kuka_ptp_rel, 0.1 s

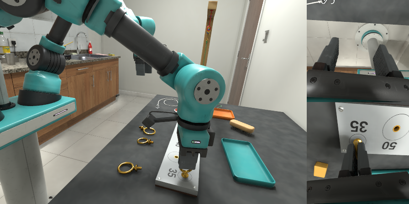R joints -11 60 70 -23 56 -169, 771 -137 63, 0 1 -100, -24 97 1, 5. L joints -9 19 122 -31 41 -155, 520 261 200, 7 -1 -100, -13 -99 0, 65. Camera 773 -498 331, -24 91 -33, 96 28 6

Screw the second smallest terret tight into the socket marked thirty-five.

R: PTP_REL {A1 -0.03, A2 0.20, A3 -0.41, A4 0.04, A5 0.61, A6 10.96}
R: GRIP(0.2)
